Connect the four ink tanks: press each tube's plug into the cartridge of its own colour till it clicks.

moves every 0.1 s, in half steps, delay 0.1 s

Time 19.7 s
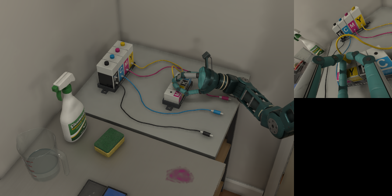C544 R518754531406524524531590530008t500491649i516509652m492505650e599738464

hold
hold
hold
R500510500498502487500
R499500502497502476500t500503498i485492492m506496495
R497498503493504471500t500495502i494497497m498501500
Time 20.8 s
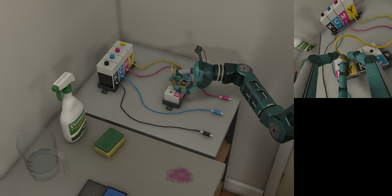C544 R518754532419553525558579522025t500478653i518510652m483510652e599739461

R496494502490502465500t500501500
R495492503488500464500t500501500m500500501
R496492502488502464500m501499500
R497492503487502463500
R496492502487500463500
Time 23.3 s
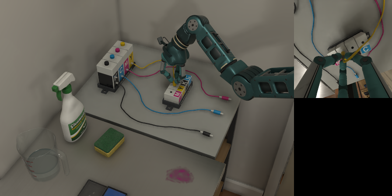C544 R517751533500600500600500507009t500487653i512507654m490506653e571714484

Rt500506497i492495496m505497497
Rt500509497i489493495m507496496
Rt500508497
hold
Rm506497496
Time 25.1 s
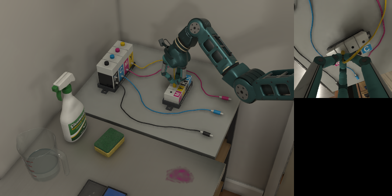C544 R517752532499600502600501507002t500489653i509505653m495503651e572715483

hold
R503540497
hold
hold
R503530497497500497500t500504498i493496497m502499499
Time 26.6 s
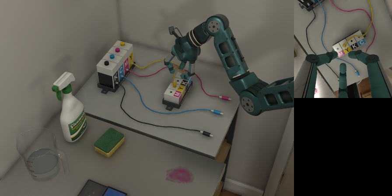C544 R521735525480596518598518508031t500476652i521512652m480512652e578724477

R550518414504504514500
R550540414501504511500
R548550418498504509500
R546554421498504506500
R545558422498504506500
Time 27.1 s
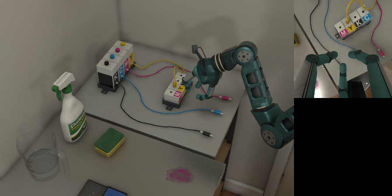C544 R534741503470593522595530505031t500476652i521512652m480512652e593740456

R543560421498504506500
R542560426496504505500
R540556431496502505500
R535550440496502505500
R527540455497502503500
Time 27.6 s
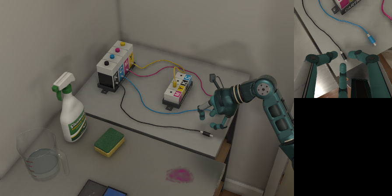C544 R545757484465591521594535501031t500476652i521512652m480512652e611746429

R517528470499502502500
R507516485
R502506494
hold
hold
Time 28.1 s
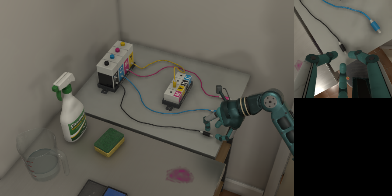C544 R548762478465591521593536500031t500476652i521512652m480512652e619745418

R488502508492504488500
R476504513484506476500
R470506517481508473500
R470510517481510473500
R471518515482510472500
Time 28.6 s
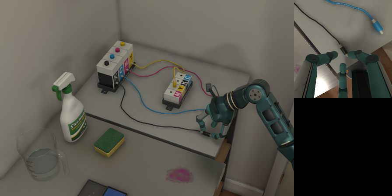C544 R544763480480597512598521492031t500476652i521512652m480512652e611746429

R476524513482508472500
R481530510486506480500
R488532508492504488500
R495528503495502493500
R497518500
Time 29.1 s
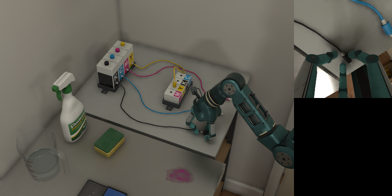C544 R539770483500600500599500485031t500476652i521512652m480512652e599744441

R500510500
Ri500500501
Rm499500501
Rt500499501
Rt500501501i499499501m501499501
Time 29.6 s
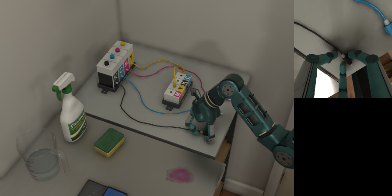C544 R539771483500600500599500485030t500477652i520512652m480512652e599744441

Rt500504500i496498500m503498500
Rt500505500m504498500
Rt500505500i496497500m504498500
Rt500505500i496498500m504498500
Rt500505500i496498500m504498500
Rt500505500i496498500m504498500
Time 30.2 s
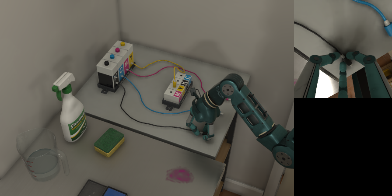C544 R539771483499600500599501485020t500483652i516509652m484509652e599744441

Rt500505500i498499500m504498500
Rt500503499i497498499m503498499
Rt500508496i490494495m510494495
Rt500513493i483490491m516491491
Rt500514493i482490490m516491490
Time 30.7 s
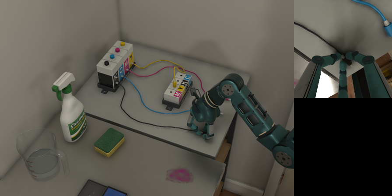C544 R539771483499600500599501485013t500486652i514508652m488507652e599744441

Rt500512494
hold
R503508497m514492492
hold
hold
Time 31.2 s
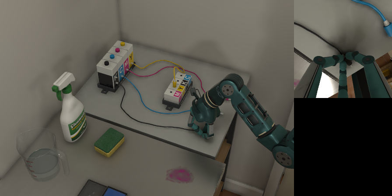C544 R539771483500600500599500485008t500492649i515508652m490506651e599744441

R503484497502498504500
R503458500504498511500
R502426507508496522500
R501408514511494527500
R500402521512494529500
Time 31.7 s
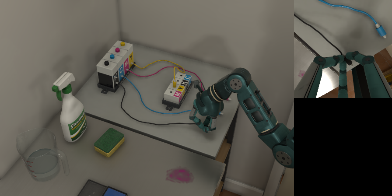C544 R539760484489599504599512488006t500494649i515509653m491505650e600744441

R495408530513494532500
R492418540514494533500
R491430550514494533500
R489442559514494533500
R487454568513494534500
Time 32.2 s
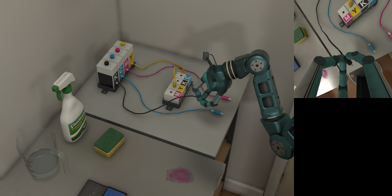C544 R537738495460590515591541496006t500494649i515509653m491505650e599743448

R485466576513492534500
R484478584514492533500
R482488587514494533500
R482494587514494533500
R481500584514494533500
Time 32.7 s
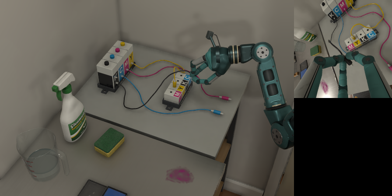C544 R531730516434572521574566509006t500494649i515509653m491505650e601741456

R484506581514494533500
R486520572516494534500
R487536562516494534500
R488560542514496533500
R489578522512496529500
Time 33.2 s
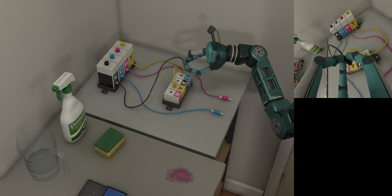C544 R527735535414545524550584522006t500494649i515509653m491505650e602739463

R483572514511496525500
R474550515510496519500
R471526512505498512500
R475512511504498508500
hold
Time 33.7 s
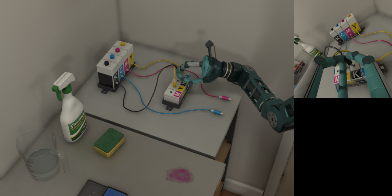C544 R521748539407527524533590529006t500494649i515509653m491505650e600736468

R496500502
hold
hold
R500510500497502500500
R498518499494502500500
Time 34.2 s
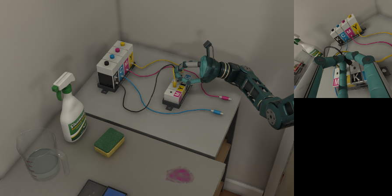C544 R520748540406526524532590530006t500494649i515509653m491505650e599735470

R498520499494502500500
R498516499
R501512498
R504512498
R506514500
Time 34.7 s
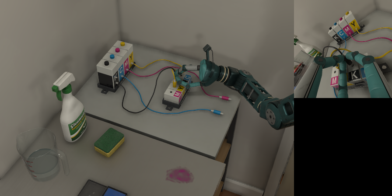C544 R520752540406526524532591527006t500494649i515509653m491505650e598735470

R507516498
R510520498
R510522498
R506520500
R503520500
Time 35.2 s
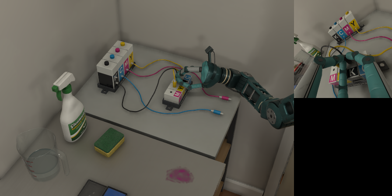C544 R521753539406524524531591528006t500493649i515509653m491505650e599734470

hold
hold
R499508502494502485500t500504498i483490491m510494494
R497500503494504474500t500496501i491495495m502499498
R497500503492504469500t500488503i501500499m493504501
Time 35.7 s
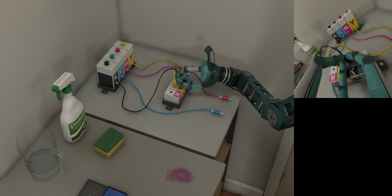C544 R521753539408530524536589527006t500493649i515509653m491505651e599735470

R499502504492506469500t500485504i504502500m490506502
R499500504493506468500t500486504i505503500m490506502
R498496506495504469500t500490502m494504501
R497498503493504471500t500497500i501501500m495503501
R497498503492504469500t500501500
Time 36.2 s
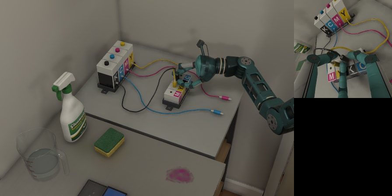C544 R521754540421556525561577520029t500476653i519511652m482510652e599737466

R497494503492502467500
R497492503488502464500t500504498i495497498m505497498
R496492502487502463500t500509496i489494495m512493495
R495492503487500463500t500500501i501500500m501500500
R495492503487500463500t500497502
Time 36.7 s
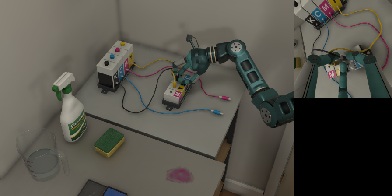C544 R521753540443580520582556512015t500482650i513507650m487508650e594733471

R496492502487500463500t500495502
R494492500487500463500t500496501
R493494502487498463500
R493494502487500463500
R493494502488500461500
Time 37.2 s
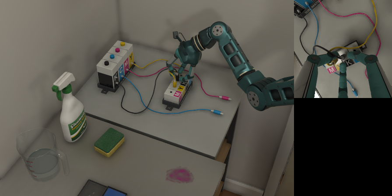C544 R521752541473596509596526508027t500477653i519511652m482511652e584723481

R493494502488500461500
R495494503487500466500
R497496500492500478500
hold
hold
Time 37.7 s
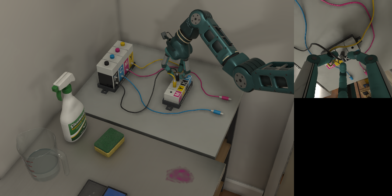C544 R520751541501600500600499506027t500477653i519511652m482511652e573709488

Rt500500499
Rt500503500i499499501m502499501
Rt500505500i497498501m504498501
Ri496498500m504498500
Rt500505500i495497500m505497500
